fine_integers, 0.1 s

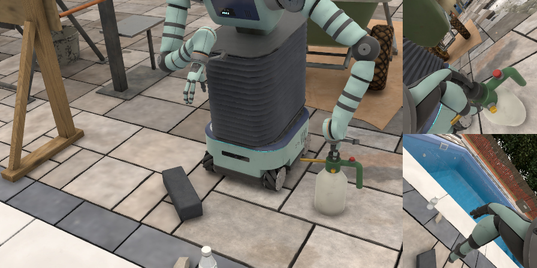R 483 0 589, 0 0 -100, 100 0 0, 81, tips 13 -10 103, 18 89 104, 3 90 105. L 198 427 288, -2 0 -100, 95 32 -2, 36, tips 12 -15 104, 18 -64 105, 3 -64 104. Camera 1675 828 1301, -70 -49 -52, -53 85 -8
48262,-28,58856,22202,22218,50,8060,1263,-1036,10330,1783,8904,10426,339,8968,10526,19782,42738,28796,-18181,-25391,237,3646,1234,-1470,10419,1783,-6383,10461,332,-6368,10440

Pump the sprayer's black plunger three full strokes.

48300,24,58848,22190,22201,31,8060,1258,-1031,10331,1785,8896,10429,337,8960,10529,19955,42745,27368,-18311,-25521,13,3625,1209,-1537,10437,1757,-6296,10573,404,-6385,10556
